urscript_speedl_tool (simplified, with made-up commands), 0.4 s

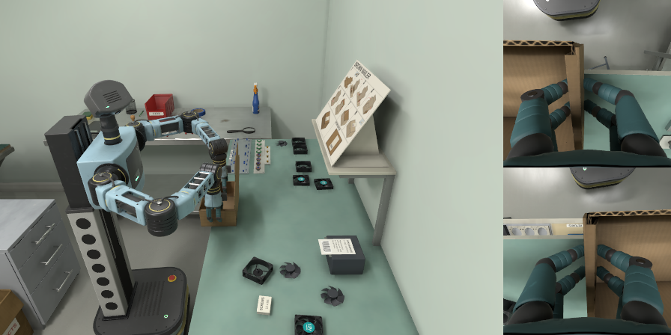R -169 857 1101, 0 100 -1, 4 1 100, 10, tips 19 -7 128, 19 19 128, -19 20 128, -19 -6 129. L -162 864 1333, 0 100 0, 2 0 100, 4, tips 19 0 126, 19 -20 128, -19 -20 128, -19 0 126. Base. Camera 1698, -1 49 87, 100 3 0

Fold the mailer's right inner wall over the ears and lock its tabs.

right: speedl(in_tool([0.000, -0.001, 0.002, 0.00, 0.00, 0.00]), a=5)
right: rq_move(254)
right: set_thumb([0.000, -0.005, 0.006])
right: set_index([0.000, 0.010, 0.008])
right: set_middle([0.000, 0.009, 0.008])
right: set_ring([0.000, -0.007, 0.012])
left: speedl(in_tool([0.000, -0.001, 0.000, 0.00, 0.00, 0.00]), a=5)
left: rq_move(255)
left: set_thumb([0.000, 0.000, 0.000])
left: set_index([0.000, 0.000, 0.000])
left: set_middle([0.000, 0.000, 0.000])
left: set_ring([0.000, 0.000, 0.000])
set_base([0.000, 0.000, -0.002])
